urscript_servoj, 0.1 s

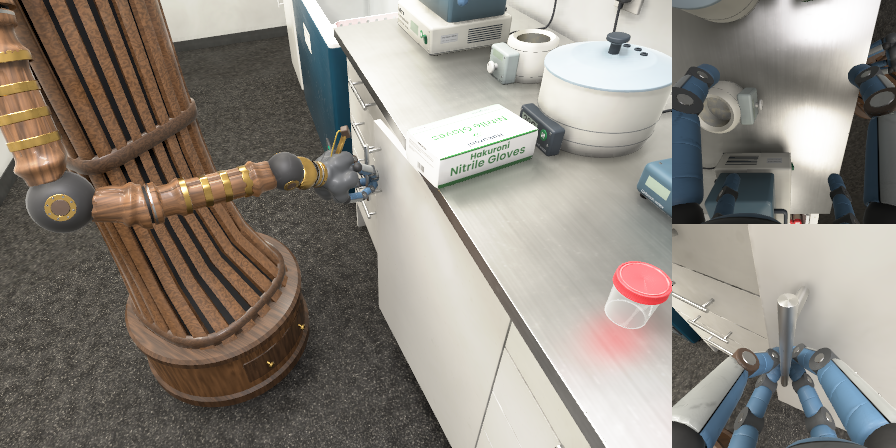R joints 52 23 -113 93 45 -28 106, 493 235 734, 24 82 -52, 58 -55 -60, 4, tips 0 -11 180, 12 0 180, 3 13 182, -12 -1 181. L joints -26 90 83 101 -91 -97 15, 653 470 1150, 0 0 -100, 0 -100 0, 195, tips 0 110 179, 110 0 179, 0 -110 179, -110 0 179. Torso joints 406. Camera 994 -587 1422, -46 60 -65, 83 55 -8
servoj([0.9075, 0.4053, -1.9767, 1.6251, 0.7936, -0.4885, 1.8484]) # right
rq_move(249) # right
set_thumb([0.000, -0.011, 0.180]) # right
set_index([0.012, 0.000, 0.180]) # right
set_middle([0.003, 0.013, 0.182]) # right
set_ring([-0.012, -0.001, 0.181]) # right
servoj([-0.4504, 1.5646, 1.4475, 1.7589, -1.5853, -1.6929, 0.2609]) # left
rq_move(0) # left
set_thumb([0.000, 0.110, 0.179]) # left
set_index([0.110, 0.000, 0.179]) # left
set_middle([0.000, -0.110, 0.179]) # left
set_ring([-0.110, 0.000, 0.179]) # left
set_torso([0.406])

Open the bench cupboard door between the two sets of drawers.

servoj([1.0112, 0.5465, -2.1498, 1.7082, 0.9049, -0.4390, 1.8237]) # right
rq_move(255) # right
set_thumb([0.000, -0.006, 0.177]) # right
set_index([0.003, 0.000, 0.176]) # right
set_middle([0.000, 0.003, 0.176]) # right
set_ring([-0.003, 0.000, 0.176]) # right
servoj([-0.4495, 1.5644, 1.4474, 1.7582, -1.5850, -1.6922, 0.2611]) # left
